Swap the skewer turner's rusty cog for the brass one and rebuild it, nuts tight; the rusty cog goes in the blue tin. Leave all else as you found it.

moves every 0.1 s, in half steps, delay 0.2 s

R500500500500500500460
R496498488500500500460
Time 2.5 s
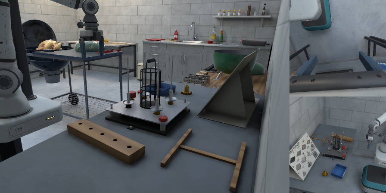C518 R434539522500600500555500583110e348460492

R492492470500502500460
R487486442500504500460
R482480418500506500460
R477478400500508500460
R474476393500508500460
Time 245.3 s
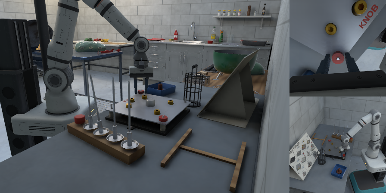C518 R494579503500600500410500456039e421462501

R500500500500392500500
R500500500500414500500
R500500500500450500500
R500500500500480500461
hold
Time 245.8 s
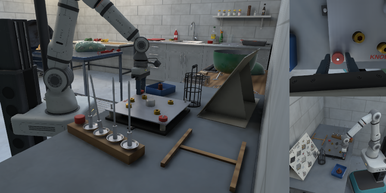C518 R494579503500600500464500407039e421462501

hold
hold
hold
hold
R500498500500534500500
R500498500500568500500
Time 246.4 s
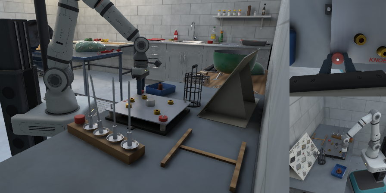C518 R494580503500600500464500407029e421462501

R500498500500598500500
R500498500500614500500
R500498500500622500500
R500498500500624500500
R500500500500626500500
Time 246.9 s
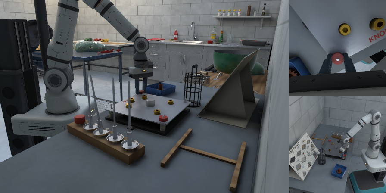C518 R494580503500600500403500476029e421462501

R500500500500626500500
R500500500500624500500
R500500500498624501500
R500500500498626501500
R500500500498626501500
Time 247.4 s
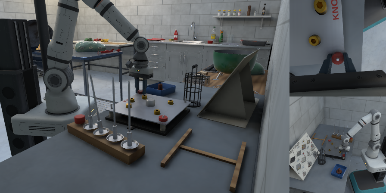C518 R494580503500600500428500569029e421462501

R500500500500624500500
R500500500500624500500
R500500500500626500500
R500500500500626500500
R500500500500624500500
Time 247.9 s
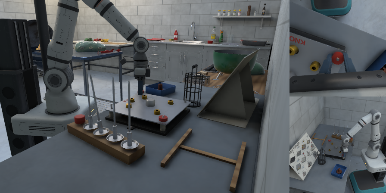C518 R494580503500600500541500591029e421462501

R500500500500624500500
R500500500500626500500
R500500500500626500500
R500500500500624500500
R500500500500624500500
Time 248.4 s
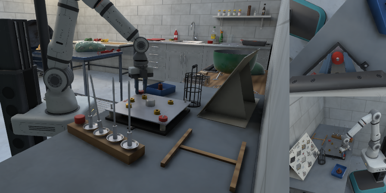C518 R494580503500600500599500514029e421462501

R500500500500626500500
R500500500500622500500
R500500500500608500500
R500500500500586500500
R500500500500552500500
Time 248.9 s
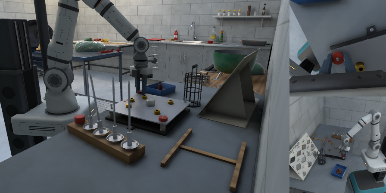C518 R494580503500600500554500416029e421462501

R500500500500520500510
hold
hold
hold
hold
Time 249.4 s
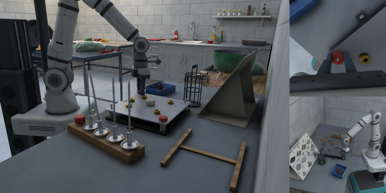C518 R494580503500600500540500409039e422462501

hold
R500498500500470500500
R500498500500438500500
R500500500500410500500
R500500500500394500500
R500500500501384502500
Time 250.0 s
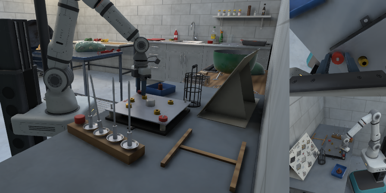C518 R494580503500600500572500430039e421462501

R500500500501382502500
R500500500500384500500
R500498500502384499500
R498498501500384500500
R500500500500384500500
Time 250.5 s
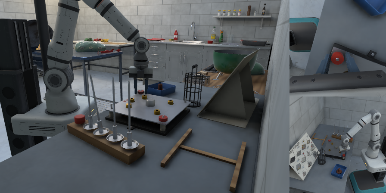C518 R494580503500600500599500516039e421462501

R500500500500384500500
R500500500500384500500
R500500500500384500500
R500500500500384500500
R500500500500384500500
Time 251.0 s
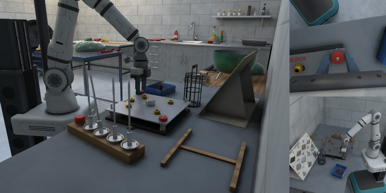C518 R494580503500600500526500596039e421462501

R500500500500382500500
R500500500500382500500
R500500500500384500500
R500498500500384500500
R500498500500384500500
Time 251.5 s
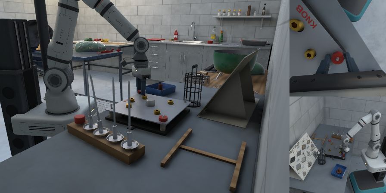C518 R494580503500600500437500578039e422462501

R500500500500384500500
R500500500500386500500
R500500500500400500500
R500500500500420500500
R500500500500452500500
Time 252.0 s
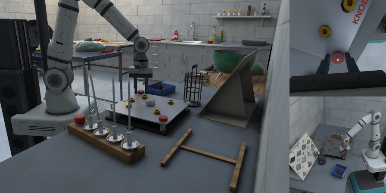C518 R494580503500600500402500480039e422462501

R500500500500482500461
hold
hold
hold
hold
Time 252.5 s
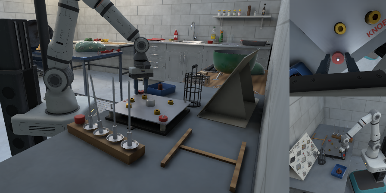C518 R494580503500600500409500459030e422462501

hold
hold
hold
R500498500500530500500
R500500500500564500500
R500500500500592500500
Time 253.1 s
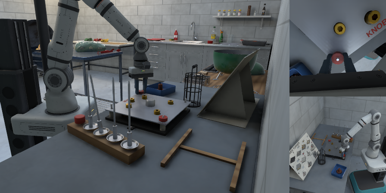C518 R494580503500600500404500473029e422462501

R500500500500608500500
R500500500500616500500
R500500500500618500500
R500500500500618500500
R500500500500616500500
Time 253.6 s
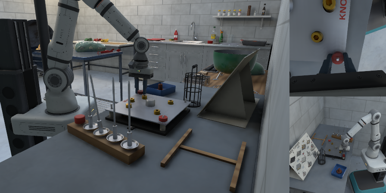C518 R494580503500600500417500556029e422462501

R500500500498616501500
R500500500498618501500
R500500500498618501500
R500500500500618500500
R500500500500618500500
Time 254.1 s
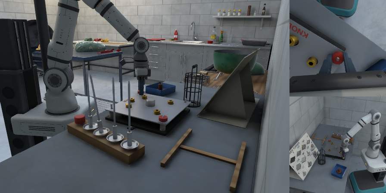C518 R494580503500600500507500600029e422462501

R498500501498616501500
R498500501500602500500
R498500501500586500500
R498500501498576501500
R498500501498574501500
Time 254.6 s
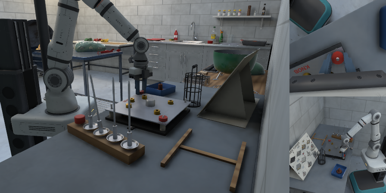C518 R494580503500600500588500547029e421462501

R501500502500568500500
R501500502500562500500
R501500502500552500500
R501500502500540500500
R501500502500524500500
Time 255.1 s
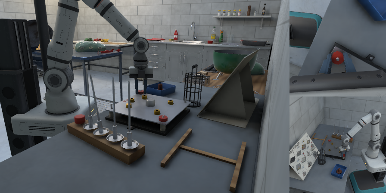C518 R494580503500600500600500497029e422462501

hold
hold
R500500500500506500512
hold
hold
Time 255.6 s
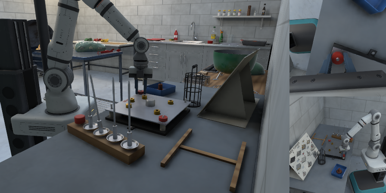C518 R494580503500600500600500490036e422462501

hold
hold
hold
R500478500
R503454500500502500493
R512426499500506500500
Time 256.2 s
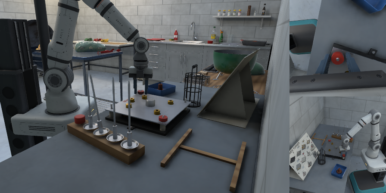C518 R494579503500600500599500489041e421462501

R526408499500512500500
R554402497500516500500
R580406495501518502500
R603418494501520502500
R614430491500520500500
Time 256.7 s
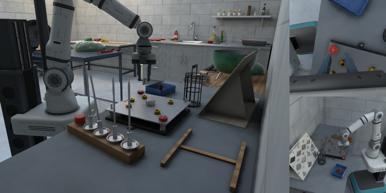C518 R504556502500600500598500478034e418462501

R619442492500518500500
R622448493500518500500
R626454492500520500500
R625460491499520498500
R616474492499518498500
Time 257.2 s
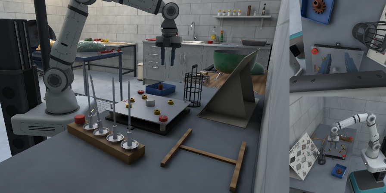C518 R535540500499600500592501461034e442470500

R600488493500516500500
R568504496500512500500
R538516498500508500500
R514514500
R507508500
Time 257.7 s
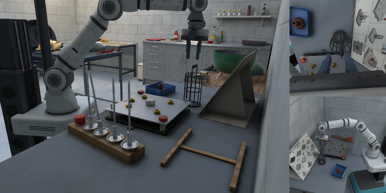C518 R556537498499600500587501450034e463485500

R504504499
hold
hold
R500512500
R501526502
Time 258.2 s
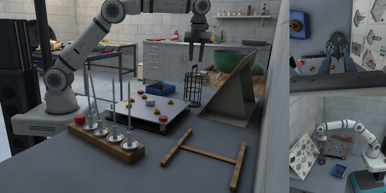C518 R557539498499600500586501450034e464486500

R501540502
R501548502
R500542503
R500530503
R500514500
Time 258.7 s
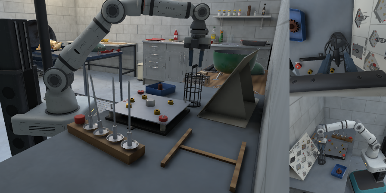C518 R557549499499600500586501450034e465486500

hold
hold
R498498501499500498466
hold
hold
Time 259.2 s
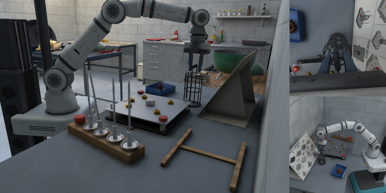C518 R557550499500600500586500450034e465486500

hold
hold
R500500500
hold
hold
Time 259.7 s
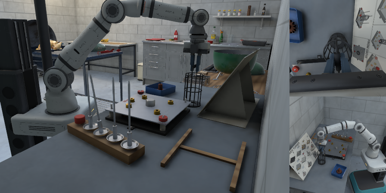C518 R557550499500600499586500450014e464485500

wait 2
R500494500
R499484498
R498460497
R491434494
R474416484
R452410470
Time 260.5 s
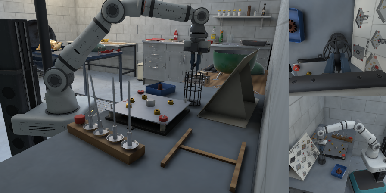C518 R557544498500600499586500450014e464485500

R432426455
R418452445
R412472440
R408478438
R406482439
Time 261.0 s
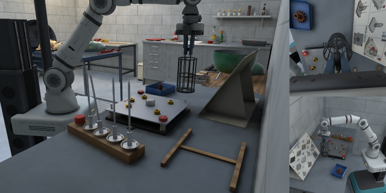C518 R542529488500600499586500450014e447473496

R409482439
R409482439
R409486439
R414496443
R426508450
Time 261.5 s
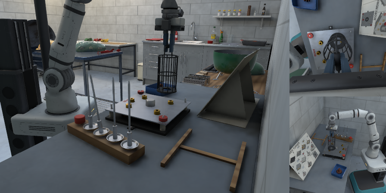C518 R518525472500600499587500450014e425464494

R453520467
R477524484
R494518495
R499508498
R500500500
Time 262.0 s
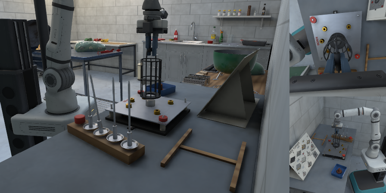C518 R505530463500600499586500450014e417461494

hold
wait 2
R500500500
R500504500
R501506502
R501508502
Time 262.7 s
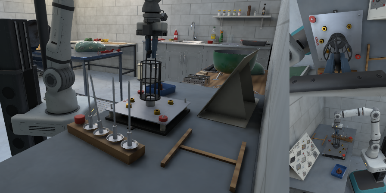C518 R505531463500600499586500450014e417462494

R500508500
R499508498
R499508498
R500508500
R500508500
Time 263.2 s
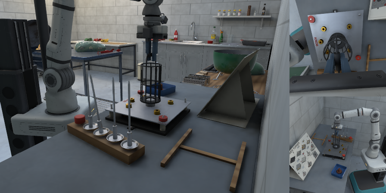C518 R505534463500600499586500450014e417462493

R498508501
R498508501
R498506501
R500506500
R500508500
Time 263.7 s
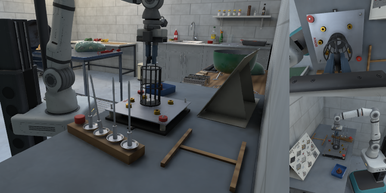C518 R505537463500600499586500450014e418462493

R500508500
R500508500
R498506501
hold
R500498500
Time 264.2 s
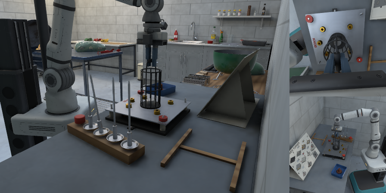C518 R505539463500600499586500450014e418462493

hold
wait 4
R500500500500500500521
hold
hold
R497500500
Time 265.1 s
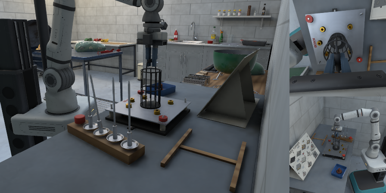C518 R505539463500600499586500450021e418462493

hold
hold
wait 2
R500488500
R500476500
R500462500
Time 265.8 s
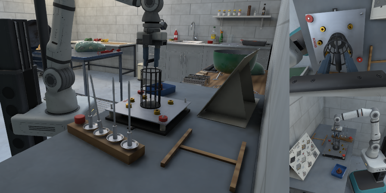C518 R505538463500600499586500450035e418462493

R500448500500496500513
R496426498497480502500
R488412494494462502500
R475428486492458503500
R462460478495462503500
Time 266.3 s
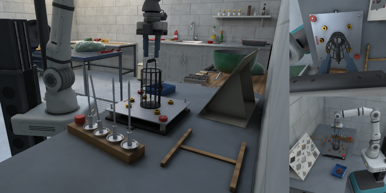C518 R504525463499600498591500458040e416461494

R448502468495464503500
R434534458494462502500
R416554449493458500500
R407562443492454499500
R402566440490450500500
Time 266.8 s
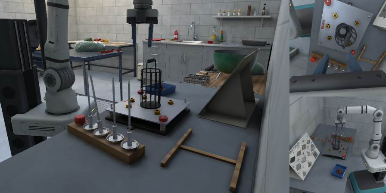C518 R489524454500600492600500497048e404460497

R403568441490450500500
R403568441492450499500
R403568441492450499500
R404568440490452497500
R407568443492452496500
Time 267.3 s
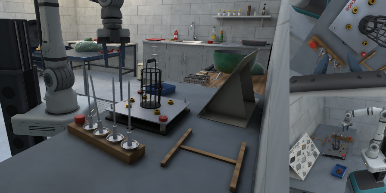C518 R466540440506599486593499536048e391460505

R414568448492452496500
R425572452492454496500
R447582466493456497500
R469588480495460496500
R488572489496470498500
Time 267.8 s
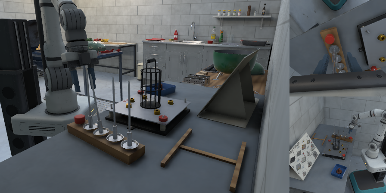C518 R443560426518597485567500574048e393460507

R497548495498480497500
R500524500499490498500
R500512500500496500500
hold
hold
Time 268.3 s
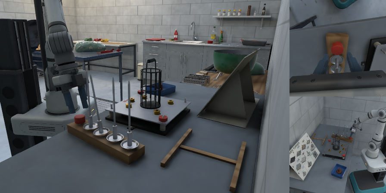C518 R441572425522597486554500584048e397459500

hold
R500520500
R500540500
R502550499
R502542499
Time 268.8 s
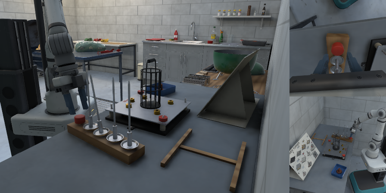C518 R441576425522597487554500584048e398459497

R500526500
hold
hold
R500498500499500498460
R500500500500500500460
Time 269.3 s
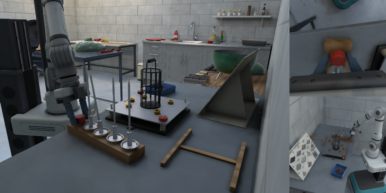C518 R441582425522597487554500584048e400460493

R500500500500500500460
R502500499500500500460
R500500500500500500490
R500500500500500500490
R500500500500500500490
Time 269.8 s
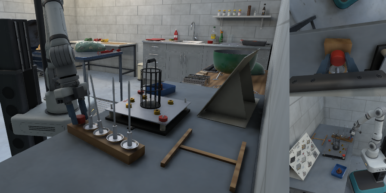C518 R441582425522597486553500585036e400460493

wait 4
R500488500
R500474500
R500458500
R501446502
R510428510500496500500
R519418523500490500500
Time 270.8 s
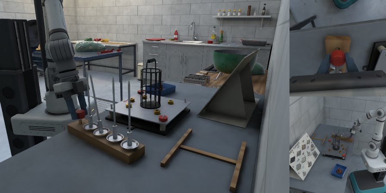C518 R441574425522597486553500584036e397459499

R540428547500488500500
R560450568500488500500
R572474582500486500500
R576494588502486499500
R579510589502486499500
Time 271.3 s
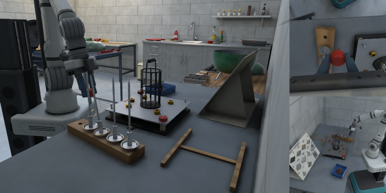C518 R455559440523597488544501590036e388460511

R579518589502488499500
R577520590502488499500
R577522590502490499500
R575522587502490499500
R569520578502490499500
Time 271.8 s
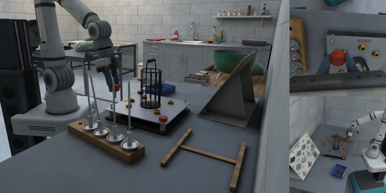C518 R473563461524597490535501594036e388460505

R553514558502492499500
R535510539
R518506522502498499500
R510504510
hold
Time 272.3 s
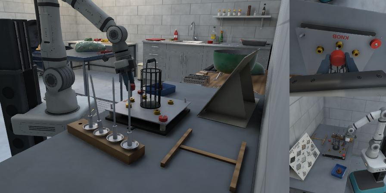C518 R485566475525597492530500595036e395459501

hold
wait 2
R498504501
R498508501499498498500
R498510501
R497512500
